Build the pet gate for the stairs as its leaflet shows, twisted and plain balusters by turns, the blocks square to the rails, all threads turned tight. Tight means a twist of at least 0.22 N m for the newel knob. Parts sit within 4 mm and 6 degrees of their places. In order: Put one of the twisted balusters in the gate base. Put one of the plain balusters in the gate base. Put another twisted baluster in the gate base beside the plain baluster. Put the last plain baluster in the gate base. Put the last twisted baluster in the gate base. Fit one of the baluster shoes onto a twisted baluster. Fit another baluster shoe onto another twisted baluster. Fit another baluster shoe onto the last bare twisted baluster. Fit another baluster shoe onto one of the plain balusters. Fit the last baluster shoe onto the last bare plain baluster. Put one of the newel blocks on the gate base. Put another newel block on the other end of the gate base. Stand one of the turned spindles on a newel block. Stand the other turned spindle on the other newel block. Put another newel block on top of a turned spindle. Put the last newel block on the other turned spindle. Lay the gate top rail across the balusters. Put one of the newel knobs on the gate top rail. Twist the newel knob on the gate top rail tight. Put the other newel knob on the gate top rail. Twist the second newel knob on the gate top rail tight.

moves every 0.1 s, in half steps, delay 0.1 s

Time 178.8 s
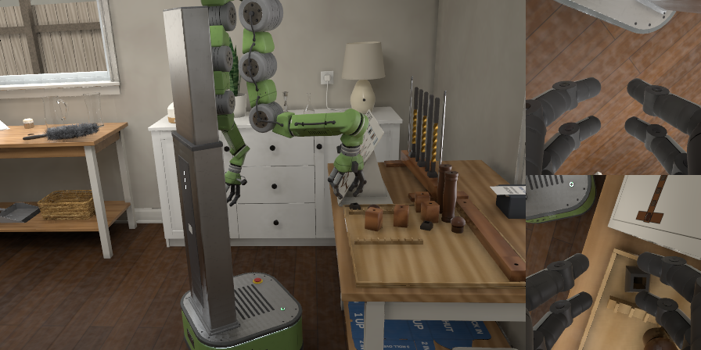C519 R563646625494598521596500526038t518473647i518527647m482527647r482473647e499583649 L446702759468593483434466433020t518518646i518482646m482482646r482518646e454581727

hold
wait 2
R502500500
hold
R502500502
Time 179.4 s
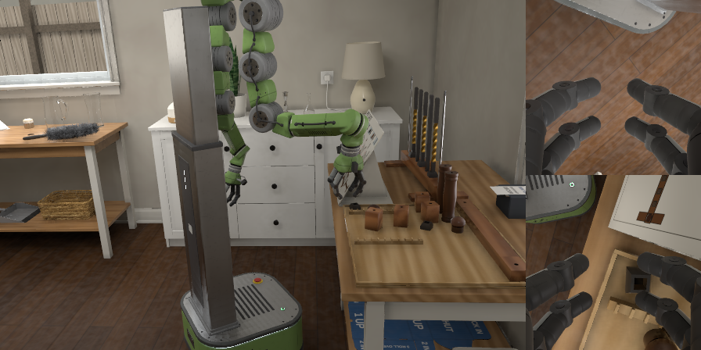C519 R563646625494598521596500526038t518473647i518527647m482527647r482473647e499583649 L447702759469593483434466433020t518518646i518482646m482482646r482518646e454581727

R500500502
hold
R498500500t500498500i500501500m500502500r500498500
R498506500
R498512502
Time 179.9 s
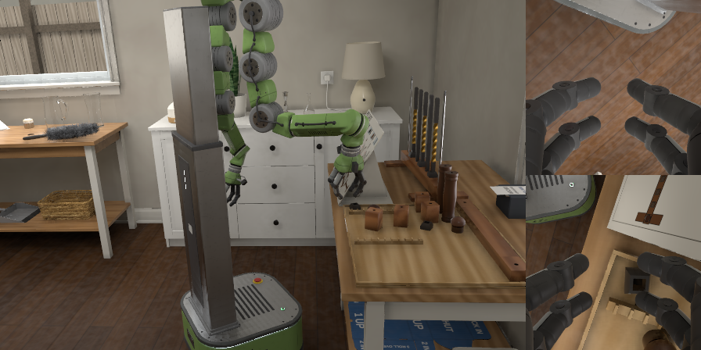C519 R563646625494598520596500526039t518473647i518527647m482527647r482473647e499583649 L447702759468593483434466433020t518518646i518482646m482482646r482518646e454581727

R498520502i500501500
R500524502502502498500
R500524500
R498518500
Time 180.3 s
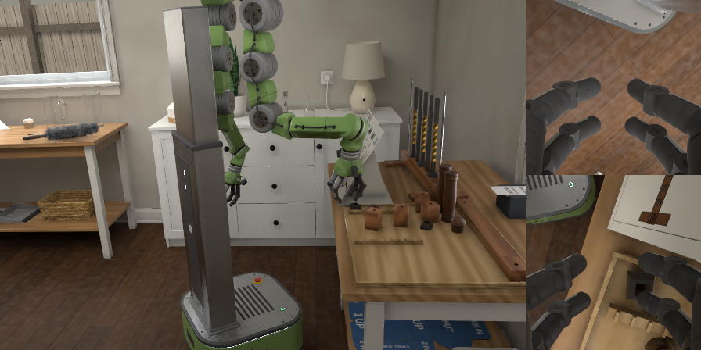C519 R563650626495598521597500526041t518471647i518528647m482529647r482471647e499583649 L447702759469593483434466433020t518518646i518482646m482482646r482518646e454581727

R500512498498500500500
R505506497
R510502492
R513500488
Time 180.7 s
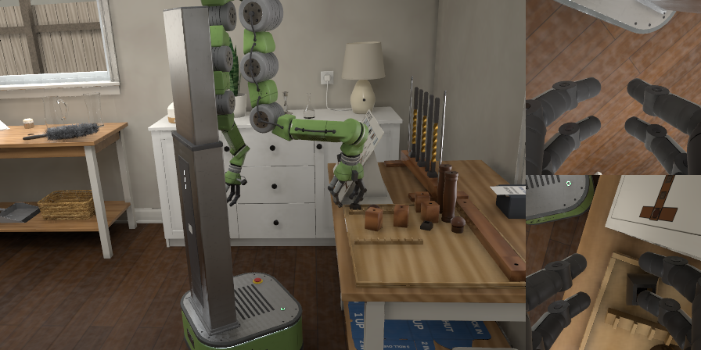C519 R564653625495598521597500526041t518471647i518529647m482528646r482471647e500583649 L446702759469593483434466433020t518518646i518482646m482482646r482518646e454581727

R515498487
R517498489
R512496492
R507492495
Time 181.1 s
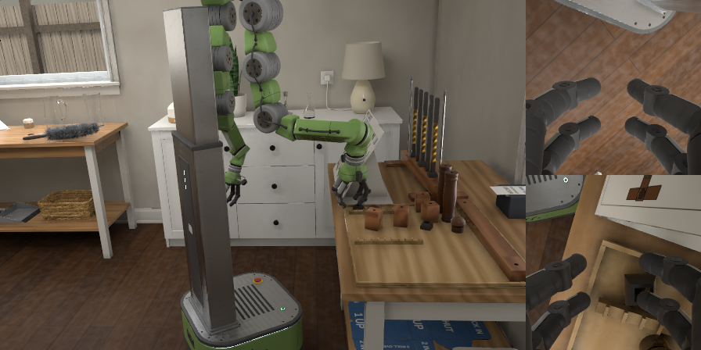C519 R567653623495598521597500526041t518471647i518529647m482528646r482471647e503583647 L447702759469593483434466433020t518518646i518482646m482482646r482518646e454581727

R505486497
R506484501
R511488506
R518492512
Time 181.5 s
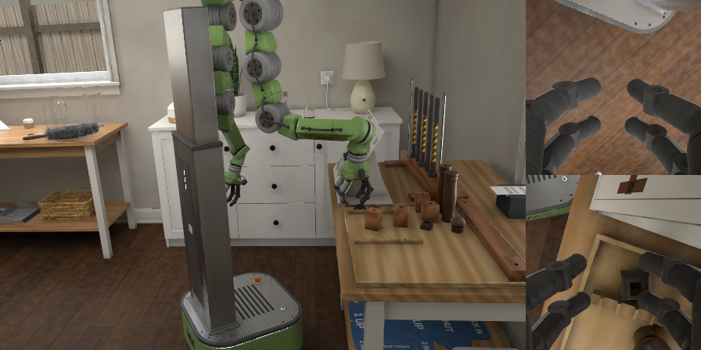C519 R569651622495598521597500526041t518471647i518529647m482528646r482471647e504583646 L447702759468593483434466433020t518518646i518482646m482482646r482518646e454581727

R522500513
R522506511
R517516508
R509522506
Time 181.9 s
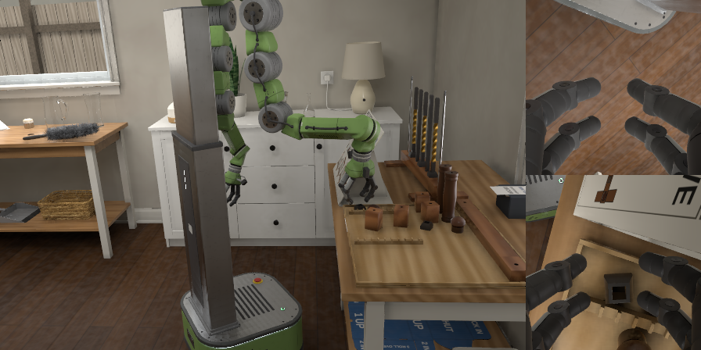C519 R573651625495598521597500526041t518471647i518529647m482528646r482471647e507582645 L447702759468593483434466433020t518518646i518482646m482482646r482518646e454581727

R502524502
R498522500
R498516500
R500510500
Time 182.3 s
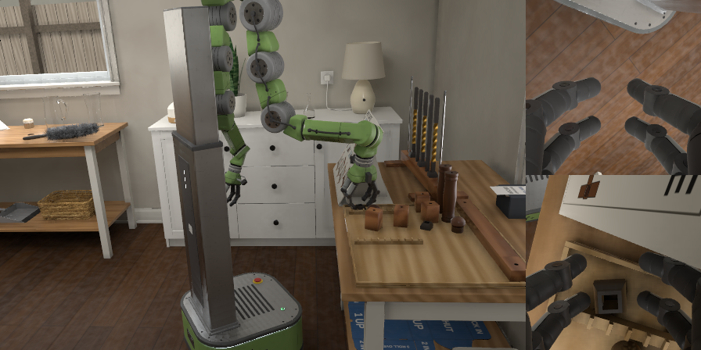C519 R574656625495598521597500526041t518471647i518529647m482528646r482471647e509582645 L447702759468593483434466433020t518518646i518482646m482482646r482518646e454581727

hold
hold
Rt500503500i500497500m500498500r500503500
Rt500506500i500495500m500492500r500508500
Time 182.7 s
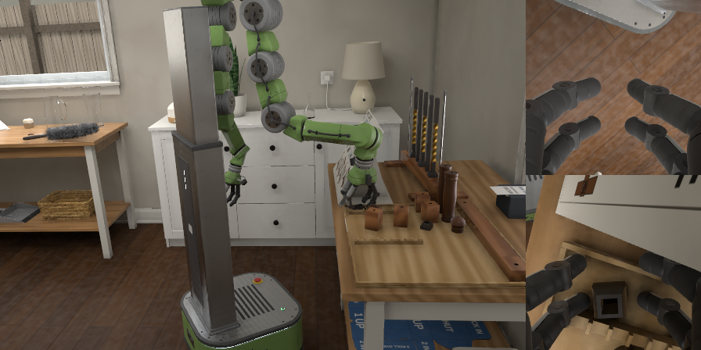C519 R574657625495598521597500526041t518471647i518529647m482528646r482471646e509582644 L447702759469593483434466433020t518518646i518482646m482482646r482518646e454581727

Ri500495500m500494500r500510500
Rt500506500i500495500m500495500r500505500
Rt500505500i500495500m500495500r500505500
Rt500501500i500498500m500499500r500502500
